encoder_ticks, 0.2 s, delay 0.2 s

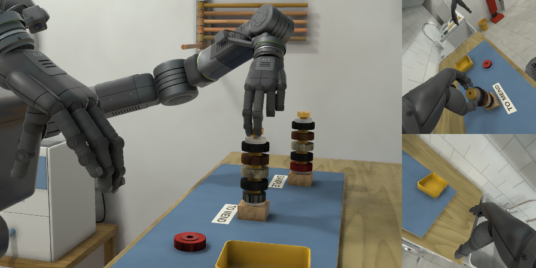R joints 7 119 25 104 109 -67 27, 469 -382 1082, 0 0 -100, 100 0 0, 96, tips 15 -12 123, 21 106 124, 4 106 125, -13 107 122, -28 104 102. L joints 114 25 -72 53 117 -94 -49, 594 120 1062, 0 0 -100, -5 100 0, 35, tips 15 -22 124, 24 -71 125, 6 -72 125, -10 -40 66, -21 -39 60. Torso joints 173. Camera 766 -897 1233, -26 95 -18, 96 27 1
2127,3408,2334,3230,3283,1281,2350,96,15,-12,123,21,106,124,4,106,125,-13,107,122,-28,104,102,3347,2330,1228,2652,3378,981,1486,35,15,-22,124,24,-71,125,6,-72,125,-10,-40,66,-21,-39,60,173

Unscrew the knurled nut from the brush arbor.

2126,3408,2334,3229,3283,1281,2349,96,15,-12,123,21,106,124,4,106,125,-13,107,122,-28,104,102,3348,2331,1226,2654,3375,986,1494,30,15,-25,124,24,-68,125,6,-69,125,-10,-40,65,-21,-39,59,173
